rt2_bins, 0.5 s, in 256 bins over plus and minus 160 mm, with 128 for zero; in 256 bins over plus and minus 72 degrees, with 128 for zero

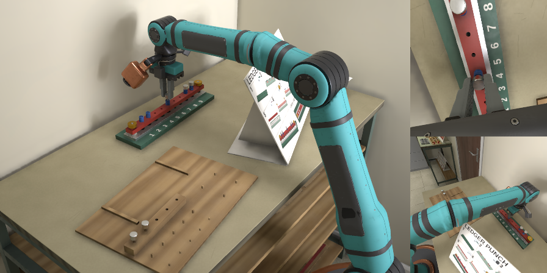R 866 -38 97, 0 0 -100, -100 -7 0, 17. Base. Camera -143 1001 878, 53 -65 -55, -78 -63 0

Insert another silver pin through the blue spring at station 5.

0 128 127 122 128 128 128 254 128 128 128
